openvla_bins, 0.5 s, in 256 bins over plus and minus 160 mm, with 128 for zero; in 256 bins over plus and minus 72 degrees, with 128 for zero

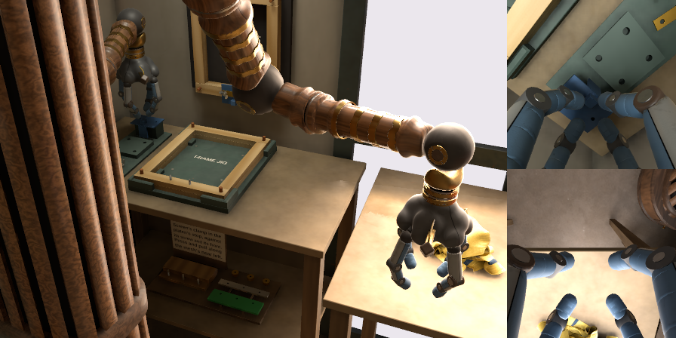R 330 204 1111, 1 85 52, -38 -48 79, 65, tips 0 -42 179, 42 0 179, 0 42 179, -42 0 179. L -356 -188 1833, 1 86 52, -39 48 -79, 32, tips 0 25 179, 25 0 179, 0 -26 179, -26 0 179. Base. Camera 895, -1 -85 -52

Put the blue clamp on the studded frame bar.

128 128 128 128 128 128 85 128 128 128 128 128 128 128 128 128 128 128 128 129 147 140 128 128 128 33 128 124 128 125 128 128 128 132 128 131 128 128 128 128 128
